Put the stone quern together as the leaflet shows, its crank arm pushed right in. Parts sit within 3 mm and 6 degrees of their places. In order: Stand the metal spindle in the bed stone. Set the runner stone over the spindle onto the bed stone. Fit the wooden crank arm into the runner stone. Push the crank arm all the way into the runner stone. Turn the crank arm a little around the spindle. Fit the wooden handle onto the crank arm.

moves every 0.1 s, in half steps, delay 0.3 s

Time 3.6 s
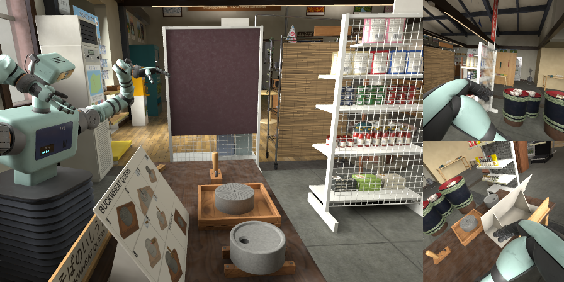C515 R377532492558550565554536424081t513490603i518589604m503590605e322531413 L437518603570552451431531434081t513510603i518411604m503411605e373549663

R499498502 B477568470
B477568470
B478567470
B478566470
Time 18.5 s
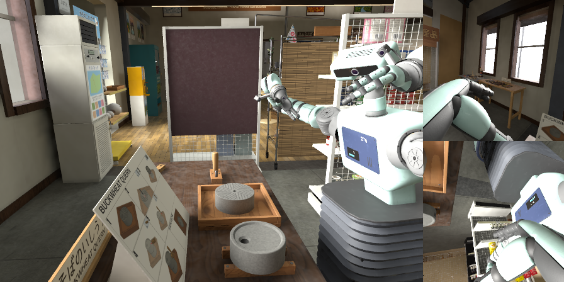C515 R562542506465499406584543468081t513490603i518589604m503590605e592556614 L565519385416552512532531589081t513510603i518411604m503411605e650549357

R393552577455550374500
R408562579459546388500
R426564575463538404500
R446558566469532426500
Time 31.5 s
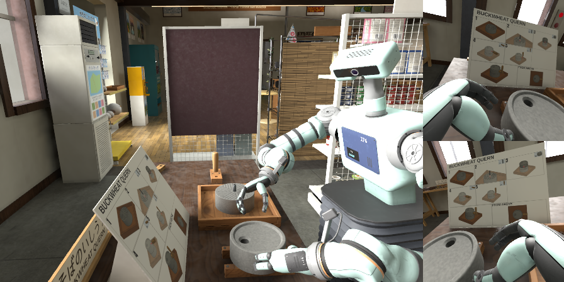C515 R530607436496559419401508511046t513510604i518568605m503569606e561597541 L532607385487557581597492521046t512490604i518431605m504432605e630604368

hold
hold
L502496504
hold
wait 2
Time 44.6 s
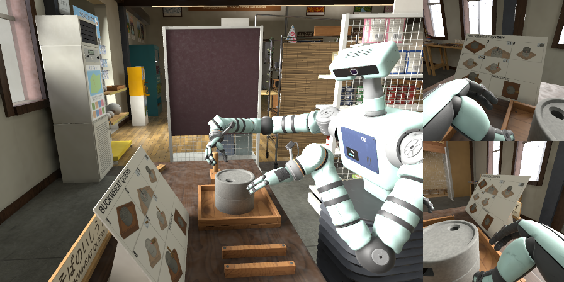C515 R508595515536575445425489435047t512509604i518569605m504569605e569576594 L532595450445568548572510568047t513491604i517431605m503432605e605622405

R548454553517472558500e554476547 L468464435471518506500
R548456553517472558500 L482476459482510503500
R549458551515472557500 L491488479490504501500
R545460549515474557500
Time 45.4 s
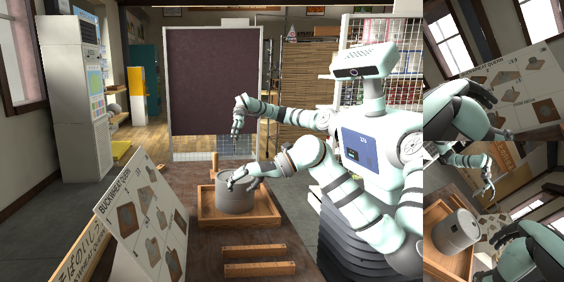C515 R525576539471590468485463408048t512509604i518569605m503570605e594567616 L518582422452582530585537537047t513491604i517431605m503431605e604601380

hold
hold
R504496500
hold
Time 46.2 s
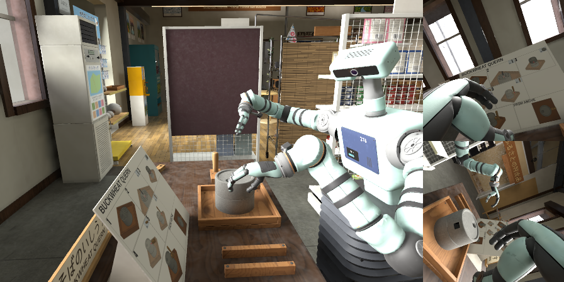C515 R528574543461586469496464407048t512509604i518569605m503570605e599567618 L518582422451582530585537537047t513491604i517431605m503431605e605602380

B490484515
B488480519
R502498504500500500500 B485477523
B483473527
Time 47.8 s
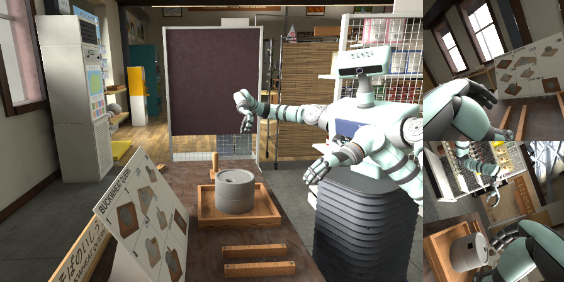C515 R535573550475587457531465412048t512509604i518569605m503570605e575567646 L571582434444582510565537566047t513491604i517431605m503431605e664602425

B464440560
B464439561
B464438562
B463437562
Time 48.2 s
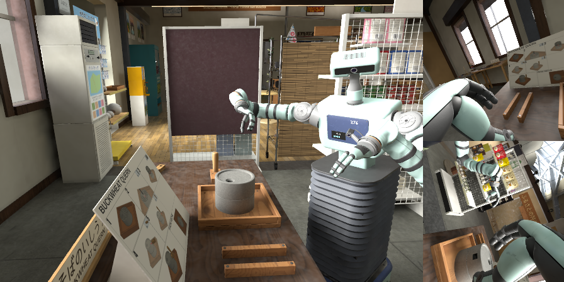C515 R538574554483587453547465419048t512509604i518569605m503570605e560567656 L594582447443582500552537577047t513491604i517431605m503431605e687602454

B463437562
B463437562
B464437562
B464438561
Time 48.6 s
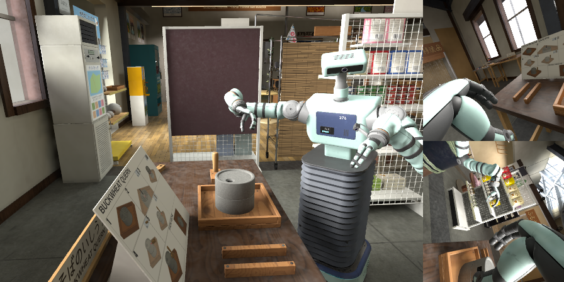C515 R540574560494587450563465431048t512509604i518569605m503570605e537567664 L618582468444582487534537586047t513491604i517431605m503431605e708602499

B464439561
B465441559
B466442558
B466443557
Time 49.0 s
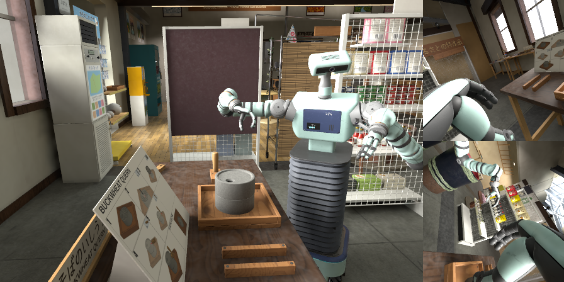C515 R540574565502587450574465442048t512509604i518569605m503570605e522567667 L632582487447582478519537591047t513491604i517431605m503431605e716602529

B467445554
B468447552
B470449550
B472452548
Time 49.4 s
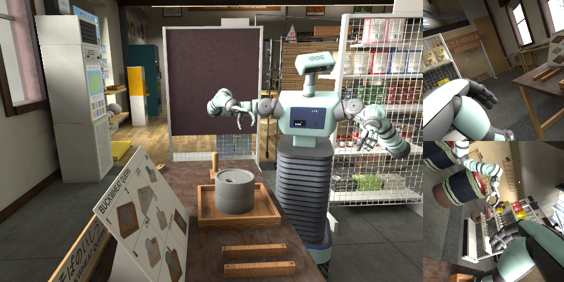C515 R540574571512587451584465458048t512509604i518569605m503570605e500567666 L646582513453582468501537593047t513491604i517431605m503431605e719602575

B473455546
B474458542
B476461539
B478465536
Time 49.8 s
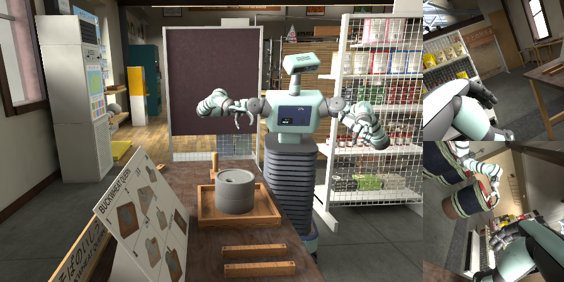C515 R538574574519586454589465470048t512509604i518569605m503570605e488567664 L651582531457582462488537592047t513491604i517431605m503431605e716602599

B480468533
B482471529
B484475525
B486479521
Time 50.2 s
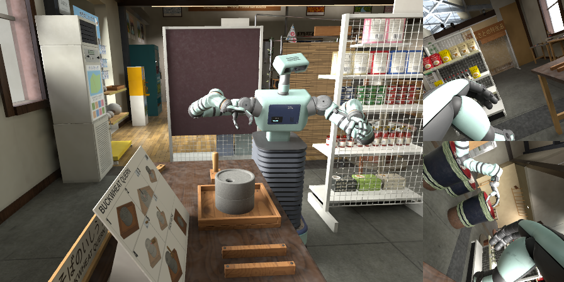C515 R537574577524586456591464481048t512509604i518569605m503570605e476567660 L655582548462582457477537590047t513491604i517431605m503431605e711602624

B489482518
B492486514
B494490510
B496494506
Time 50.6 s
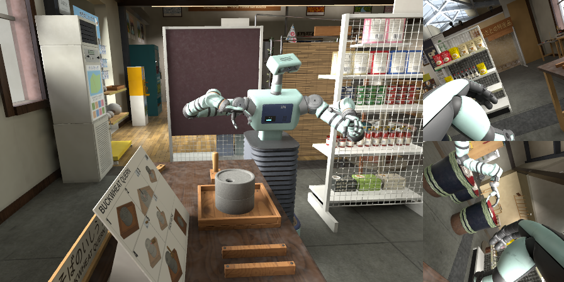C515 R536574579528586458593464488048t512509604i518569605m503570605e468567657 L655582559466582454471537588047t513491604i517431605m503431605e706602640

hold
hold
hold
hold
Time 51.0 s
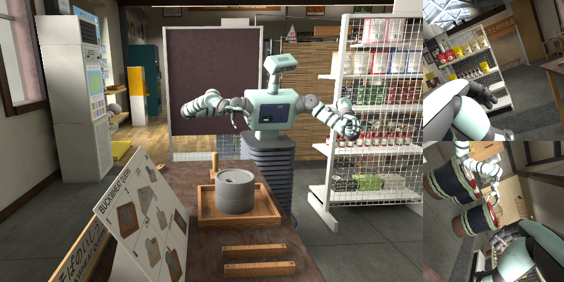C515 R536574580529586459593464490048t512509604i518569605m503570605e465567656 L655582563467582453468537587047t513491604i517431605m503431605e703602646

hold
R497498505
R483504506501500503500
R465512508
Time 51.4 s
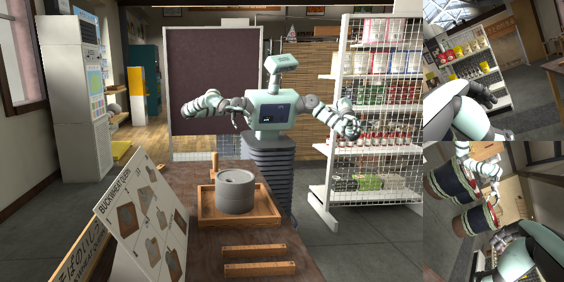C515 R536574580529587459593465490048t512509604i518569605m503570605e465567656 L656582562467582453468537587047t513491604i517431605m503431605e703602646

R440524512501502505500
R415536515502504508500
R402540517503504511500
R395544518505504512500
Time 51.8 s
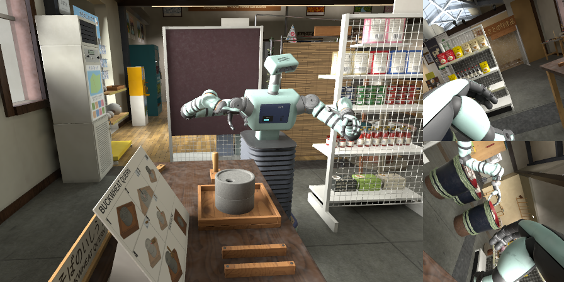C515 R528577581526587459594467489048t512509604i518569605m503570605e464569660 L656582562467582453468537587047t513491604i517431605m503431605e703602646

R392546518505504512500
R392544518504504514500
R392544518504506514500
R392546518505506512500
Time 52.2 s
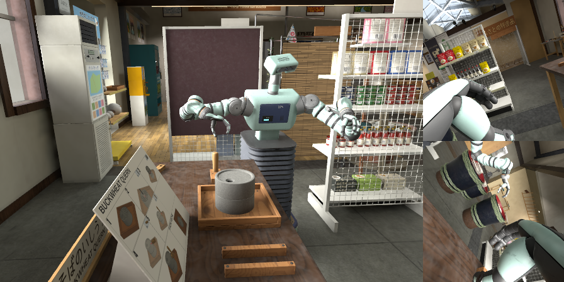C515 R507586583520590460595473486048t512509604i518569605m503570605e462573668 L656582563467582453468537587047t513491604i517431605m503431605e703602646

R392546518505504512500
R393544517504504514500
R393544517504504514500
R393544517504506514500
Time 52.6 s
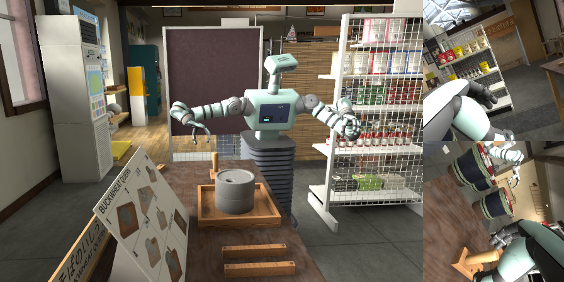C515 R483597587511592462597481482048t512509604i518569605m503570605e461578674 L656582563467582453468537587047t513491604i517431605m503431605e703602646

R390544517504506514500
R392544518504504514500
R400540516504504514500
R411534513505504512500
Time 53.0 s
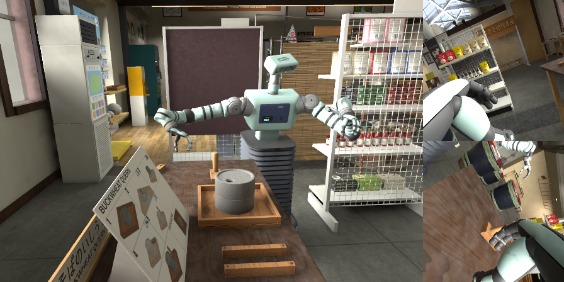C515 R458608590502593464597490479048t512509604i518569605m503570605e462579674 L656582563467582453468537587047t513491604i517431605m503431605e703602646

R437524510504504509500
R461514507
R483504506
hold
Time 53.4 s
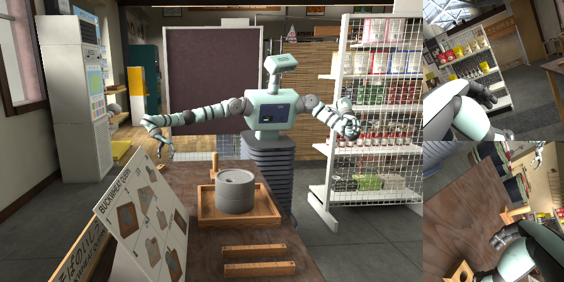C515 R436618593494594466597498476048t512509604i518569605m503570605e464579663 L656582562467582453468537587047t513491604i517431605m503431605e703602646

hold
hold
R502510497501502503500
R501524491
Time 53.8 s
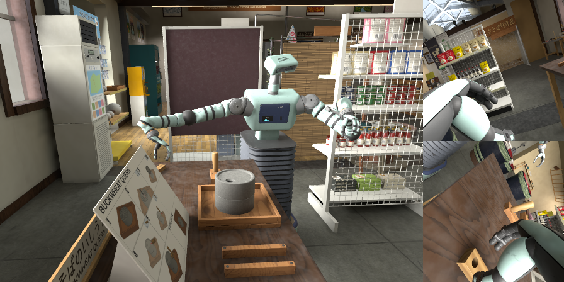C515 R433619593493594467597499476048t512509604i518569605m503570605e465578661 L656582563467582453468537587047t513491604i517431605m503431605e703602646

R499530490499500502500
R499532490
R499528490
R500520493
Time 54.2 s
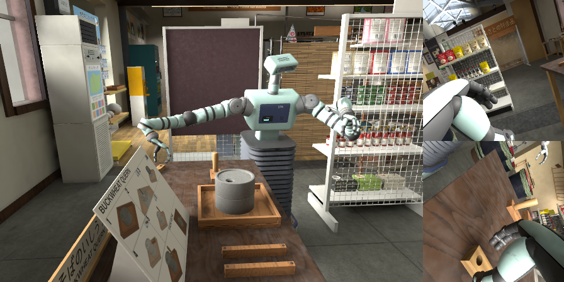C515 R433624591491594467597500475048t512509604i518569605m503570605e466580657 L656582563467582453468537587047t513491604i517431605m503431605e703602646

R503508499
R503498502
hold
hold
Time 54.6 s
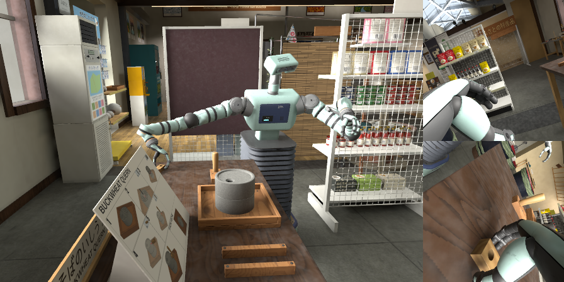C515 R432629589491594467597500475048t512509604i518569605m503570605e468581652 L656582562467582453468537587047t513491604i517431605m503431605e703602646

hold
hold
hold
R505496503
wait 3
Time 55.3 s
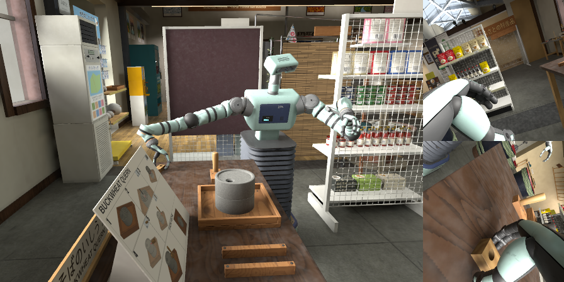C515 R432629589491594467597500475048t512509604i518569605m503570605e469581652 L656582563467582453468537587047t513491604i517431605m503431605e703602646

Rt502515500i500488500m500487500
Rt503524501i501488502m499486502
R502494504i501488502m500485501
Rt501516500i500487500m500484499
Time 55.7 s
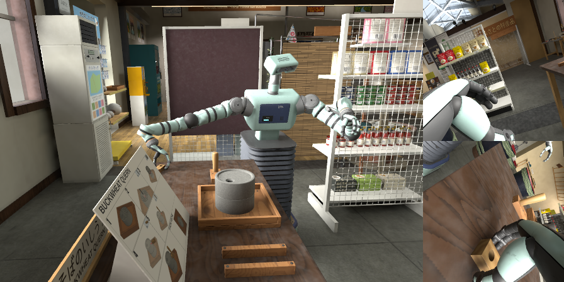C515 R432629589491594467597500475047t512509604i518569605m503569605e468581652 L656582563467582453468537587047t513491604i517431605m503431605e703602646

Rt502525495i500484498m501482496
Rt503535489i499481496m501482495
Rt502538488
Rt500538487
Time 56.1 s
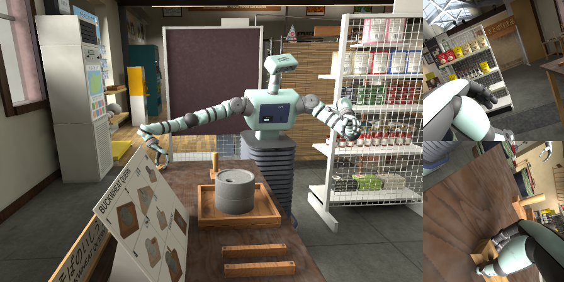C515 R432629589491594467597500475027t514520607i518559608m503559609e468581652 L656582563467582453468537587047t513491604i517431605m503431605e703602646

Rt499538487
Rt498539486
hold
hold
R503480502
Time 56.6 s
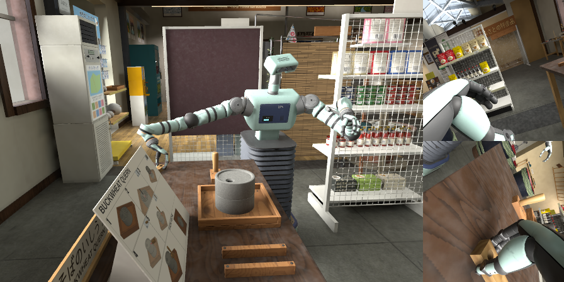C515 R432629589491594467597501475026t513520607i519559608m503559609e468581652 L656582563467582453468537587047t513491604i517431605m503431605e703602646

R510460499
R531444486500502500500
R557436470500506500500
R582440455500508500500
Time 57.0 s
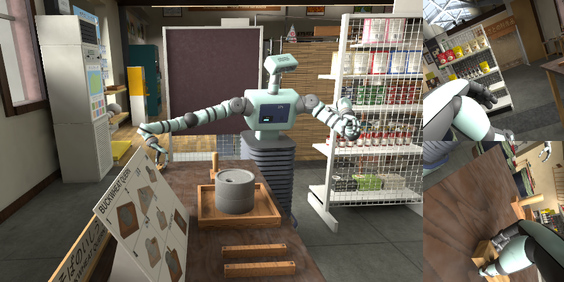C515 R432626589491594467597501475026t509521607i519559608m503561610e468581653 L656582562467582454468537587047t513491604i517431605m503431605e703602646

R597450445498510499500
R601456441497510498500
R602458439499510497500
R605462438499510497500
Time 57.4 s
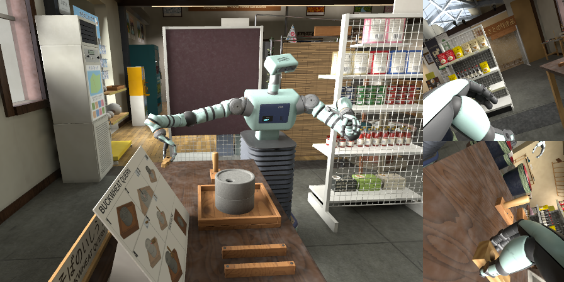C515 R449613579488594468595502469025t507522607i519559608m503561610e465580661 L656582563467582453468537587047t513491604i517431605m503431605e703602646

R605464438497510498500
R603468437497510498500
R604470436497510498500
R607474435498510499500e536510431
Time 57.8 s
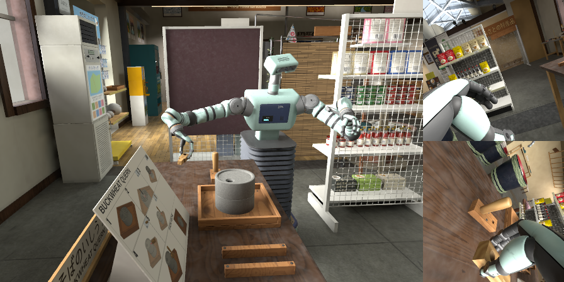C515 R469607567486594469593501463025t507522607i519559608m504561610e466579658 L656582562467582453468537587047t513491604i517431605m503431605e703602646

R607476435498510499500
R607480435498510499500
R607484435498510499500
R607488435497510498500
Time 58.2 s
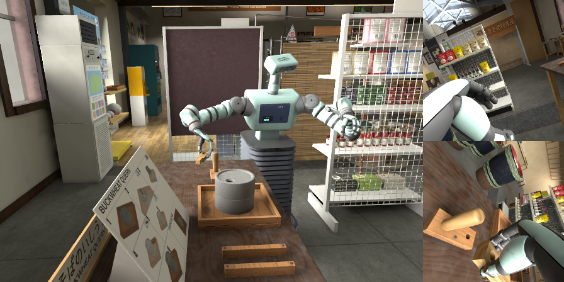C515 R492602553484594470590501456025t507522607i519559608m504561610e471580646 L656582563467582453468537587047t513491604i517431605m503431605e703602646

R607490435497510498500
R608494433498510499500
R607498435498510499500
R596504438497510501500
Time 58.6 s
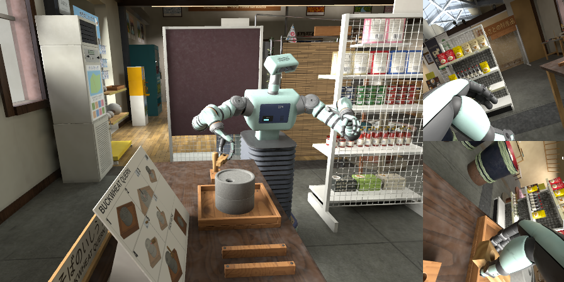C515 R516600539483594471586500449025t507522607i519559608m504561610e483580631 L656582563467582453468537587047t513491604i517431605m503431605e703602646

R580508442497508501500
R541514457497506501500
R505516471
R495508485
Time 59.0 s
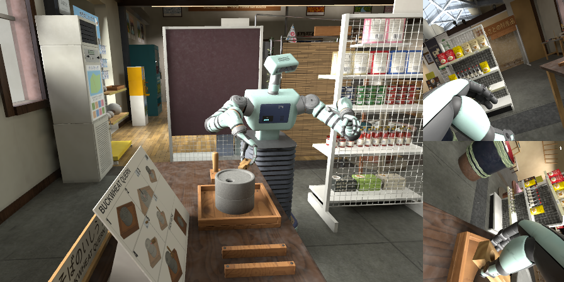C515 R538601525481594472582499442025t507522607i519559608m504561610e500579616 L656582562467582453468537587047t513491604i517431605m503431605e703602646

hold
hold
hold
hold
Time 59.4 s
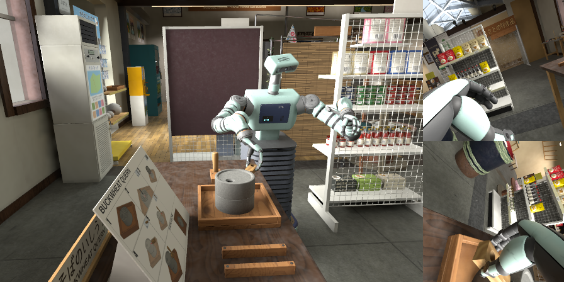C515 R540604519480594472581499441025t507522607i519559608m504561610e509579612 L656582563467582453468537587047t513491604i517431605m503431605e703602646

hold
R498496503
R496496502
hold
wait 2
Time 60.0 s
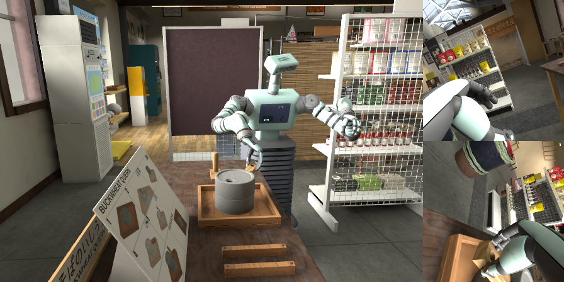C515 R540604519480594472581499441025t507522607i519559608m504561610e509579612 L656582563467582453468537587047t513491604i517431605m503431605e703602646

R502498504494506494500
R502498504489512491500
R500498504490510494500
R498496503491506495500
R498496499
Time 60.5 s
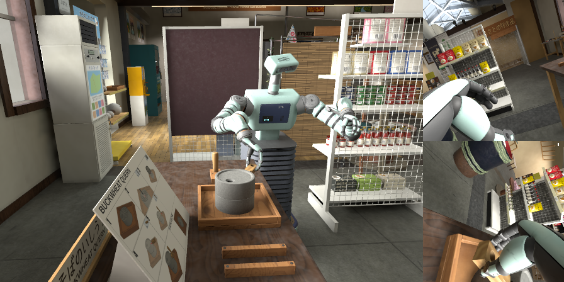C515 R540604519481594470579497439025t507522607i519559608m504561610e508580612 L656582563467582453468537587047t513491604i517431605m503431605e703602646

R498498499
R498498496
R494496494
R492496493
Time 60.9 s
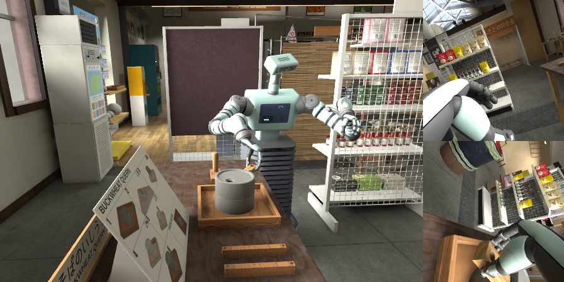C515 R540604518483593466576490436025t507522607i519559608m504561610e506582614 L656582563467582453468537587047t513491604i517431605m503431605e703602646

R492496493500502500500
R492496491
R490498490
hold
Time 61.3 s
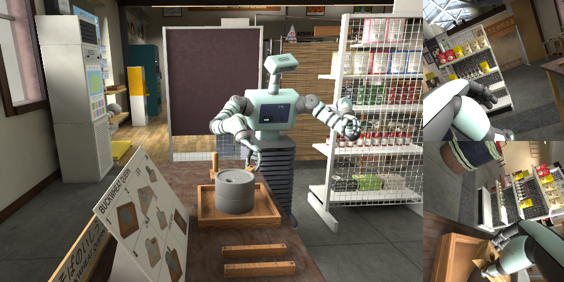C515 R539605517484593466576490436025t507522607i519559608m504561610e507581613 L656582563467582453468537587047t513491604i517431605m503431605e703602646

hold
hold
R481500501500486500500
R475500504500474500500
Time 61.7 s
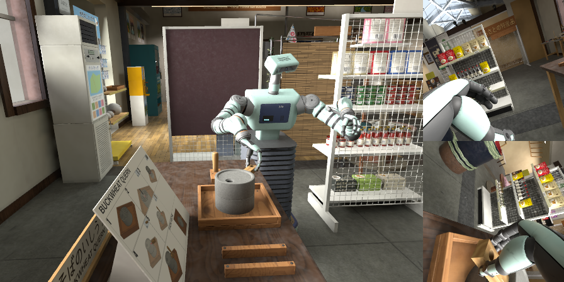C515 R539604516484593466576490435026t509522607i520559608m504561610e509580613 L656582563467582453468537587047t513491604i517431605m503431605e703602646

R488500497498496499500
R503500490497524501500
R511500485499534502500
R509500484500532500500
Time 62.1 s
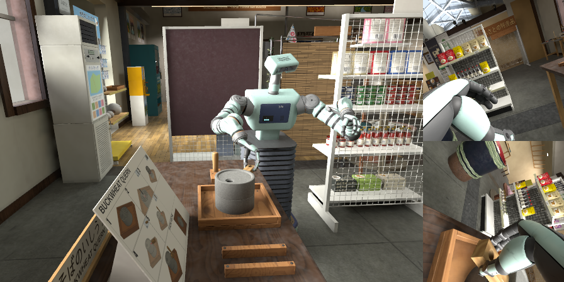C515 R537604516487593465581489442026t509522607i520559608m504561610e508580613 L656582563467582453468537587047t513491604i517431605m503431605e703602646

R494498494500506500500
R478498506500478500500
R472498509500468500500
R470498508497468501500
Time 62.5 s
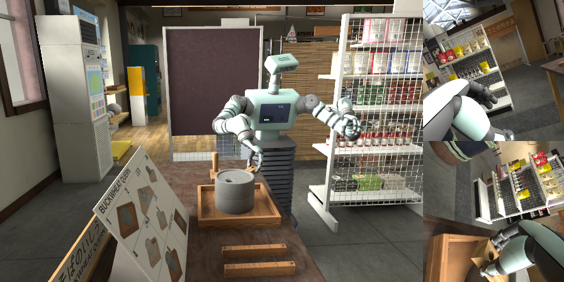C515 R540604514480593468569490428026t509522607i520559608m504561610e510580612 L656582563467582453468537587047t513491604i517431605m503431605e703602646

R477500503497478501500
R487500499500492500500
R499498495500508500500
R502500492500520500500
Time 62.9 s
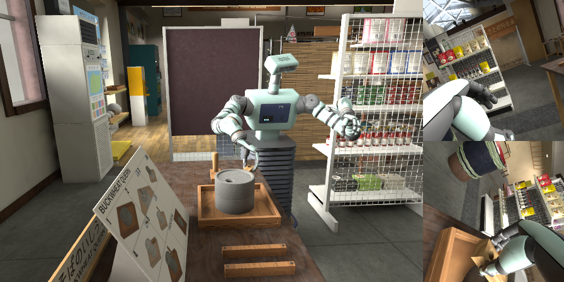C515 R536604516488593464583489446026t510522607i520559608m504561610e509580612 L656582563467582453468537587047t513491604i517431605m503431605e703602646

R501500494500516500500
hold
hold
hold
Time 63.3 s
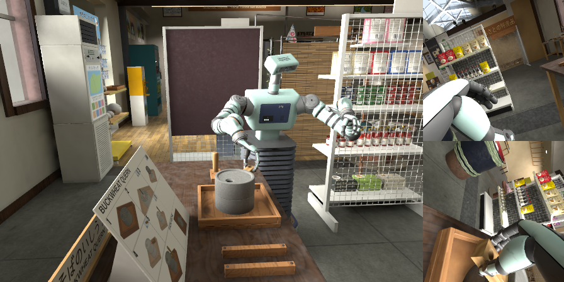C515 R537604515486593465580490440026t510522607i520559608m504561610e509579612 L656582563467582453468537587047t513491604i517431605m503431605e703602646

R496498500t499507498i499491498m500490497
R499498502t500499500i500499500m500499500
Ri500501500m500501500
R499498506t500501500i500503500m500503500
R509498521502496504500t501500500i500503500m500503500
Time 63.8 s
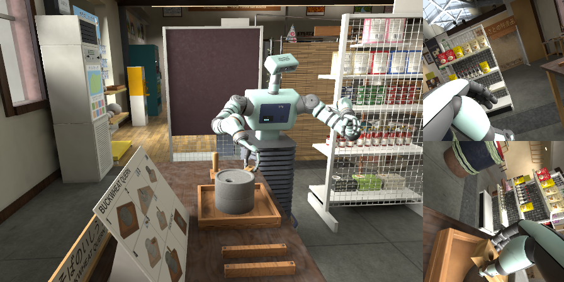C515 R537604515486593465579490440027t509520607i520559608m504561610e509580612 L656582563467582453468537587047t513491604i517431605m503431605e703602646

R521498535508490507500t500499499i500503499m500503499
R528498544511488509500t502495498i499503499m500503498
R525500545511488509500t502494498i498504498m500504497
R504500537506492506500t503492498i498507498m500507497
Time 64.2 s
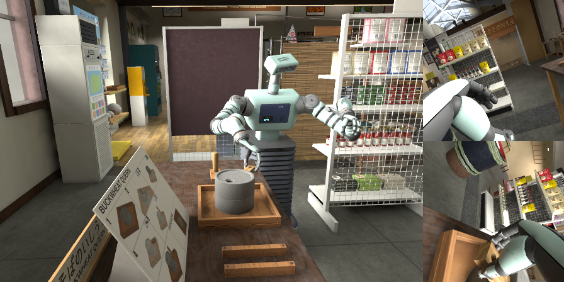C515 R539605517484593467580492441031t509519607i520562608m504564610e508580613 L656582562467582453468537587047t513491604i517431605m503431605e703602646

R480498526503496502500t502492499i499507499m500508498
R471496518i499504499m499504498
R474496513t500497500m499499499
R481496501
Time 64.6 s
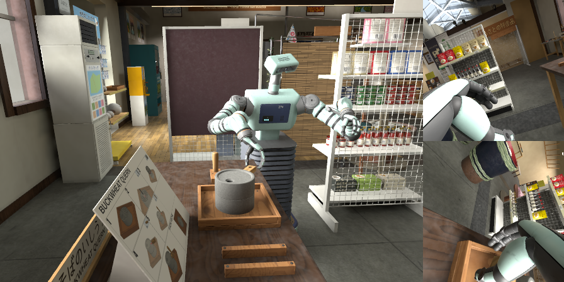C515 R541605526481594471585500447043t512512605i518567606m504569607e504582615 L656582563467582453468537587047t513491604i517431605m503431605e703602646

R489498491m500498500
R493496489t500501500
R491496488
R488496484
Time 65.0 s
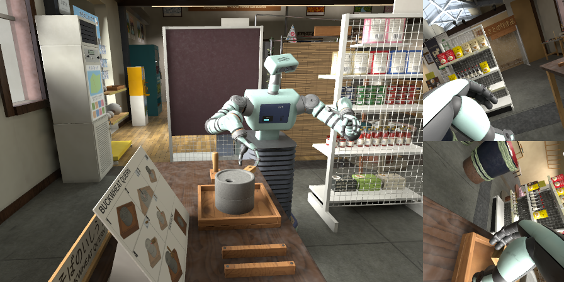C515 R536605526482594471585500447049t512508605i518570605m503570605e501582617 L656582563467582453468537587047t513491604i517431605m503431605e703602646

R487498483m498500500
R486500488
Rm495498500
Rm494497501
